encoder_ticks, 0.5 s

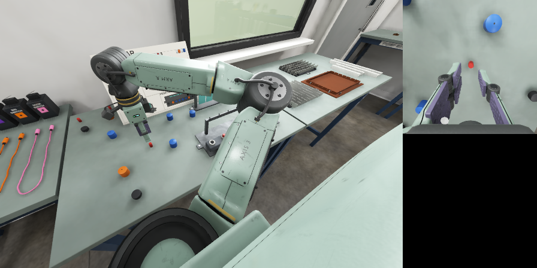R joints 67 109 -73 117 -65 95 -35, 623 -27 77, 0 0 -100, -100 1 0, 30. Torso joints 586. Base. Camera 224 -39 454, 58 -34 -74, -50 -87 0
2813,3293,1218,3379,1310,3134,1646,30,586,0,0,2048

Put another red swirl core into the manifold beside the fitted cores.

2818,3262,1171,3418,1263,3097,1659,30,586,0,0,2048
